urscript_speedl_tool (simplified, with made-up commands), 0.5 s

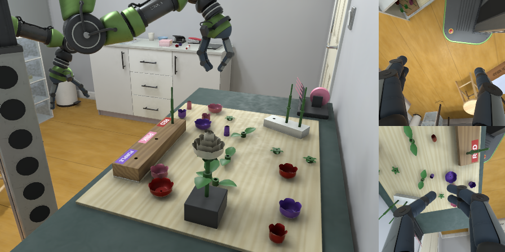R 80 224 933, -1 100 0, -89 -1 45, 21, tips 0 -19 145, 12 18 147, -12 18 147. L -508 440 1214, 12 99 10, -76 15 -63, 126, tips 0 75 145, 12 -74 147, -12 -74 147. Base. Camera 1308, 0 42 91, 100 0 0

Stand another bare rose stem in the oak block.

right: speedl(in_tool([-0.116, -0.202, 0.004, -0.01, 0.01, -0.53]), a=5)
right: rq_move(213)
right: set_thumb([0.000, 0.000, 0.000])
right: set_index([0.000, 0.000, 0.000])
right: set_middle([0.000, 0.000, 0.000])
left: speedl(in_tool([0.001, -0.001, 0.000, 0.00, 0.00, 0.00]), a=5)
left: rq_move(0)
left: set_thumb([0.000, 0.000, 0.000])
left: set_index([0.000, 0.000, 0.000])
left: set_middle([0.000, 0.000, 0.000])
set_base([0.000, 0.000, 0.000])
